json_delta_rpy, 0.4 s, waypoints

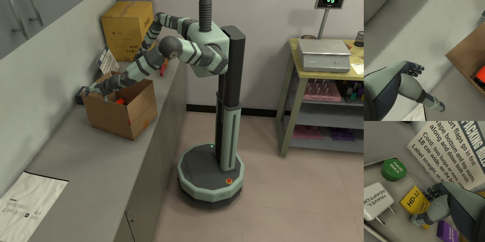R 441 -578 817, 0 0 -100, 93 -37 0, 52, tips 13 6 105, 17 71 105, 3 71 106, -11 71 102. L 657 140 1130, 24 -30 -93, -77 52 -36, 81, tips 12 11 103, 18 -90 104, 3 -89 105, -11 -90 102. Base. Camera 507 1332 1895, -17 -75 -64, -97 26 -4

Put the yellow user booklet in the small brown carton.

{"right": {"position": {"x": 26.0, "y": 98.8, "z": 117.6}, "rotation": {"roll": 2.2, "pitch": 2.9, "yaw": -6.1}, "grip": 0.46, "thumb": {"thumb_x": 0.3, "thumb_y": 9.1, "thumb_z": -0.2}, "index": {"index_x": 0.0, "index_y": -4.7, "index_z": -0.1}, "middle": {"middle_x": 0.1, "middle_y": -2.9, "middle_z": -0.2}, "ring": {"ring_x": 0.1, "ring_y": -0.8, "ring_z": -0.1}}, "left": {"position": {"x": 0.2, "y": -0.2, "z": -0.2}, "rotation": {"roll": 0.0, "pitch": 0.1, "yaw": 0.0}, "thumb": {"thumb_x": 0.0, "thumb_y": 0.3, "thumb_z": 0.5}, "index": {"index_x": 0.1, "index_y": -0.1, "index_z": 0.0}, "ring": {"ring_x": -0.1, "ring_y": 0.2, "ring_z": 0.1}}}
